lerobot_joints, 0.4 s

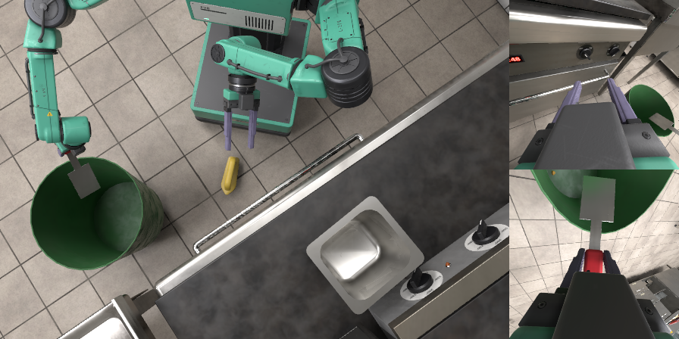R joints 89 61 -116 70 -112 62 156, 485 -456 565, 14 -44 -89, 68 -61 41, 35. L joints 116 18 -113 134 -133 97 -29, 411 53 754, 86 11 -49, 32 -87 37, 50. Torso joints 513. Camera 610 134 1817, -13 -3 -99, -19 98 0
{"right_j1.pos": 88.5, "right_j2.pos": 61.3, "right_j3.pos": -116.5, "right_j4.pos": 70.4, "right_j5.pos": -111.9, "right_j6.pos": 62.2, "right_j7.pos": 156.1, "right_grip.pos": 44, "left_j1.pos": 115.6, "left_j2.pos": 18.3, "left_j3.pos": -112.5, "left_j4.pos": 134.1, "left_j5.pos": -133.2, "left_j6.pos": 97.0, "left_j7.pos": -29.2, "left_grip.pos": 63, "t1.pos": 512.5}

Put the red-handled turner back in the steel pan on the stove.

{"right_j1.pos": 92.5, "right_j2.pos": 64.5, "right_j3.pos": -115.5, "right_j4.pos": 74.8, "right_j5.pos": -112.4, "right_j6.pos": 65.9, "right_j7.pos": 152.9, "right_grip.pos": 31, "left_j1.pos": 115.6, "left_j2.pos": 18.4, "left_j3.pos": -112.5, "left_j4.pos": 134.1, "left_j5.pos": -133.2, "left_j6.pos": 97.0, "left_j7.pos": -29.2, "left_grip.pos": 63, "t1.pos": 512.6}
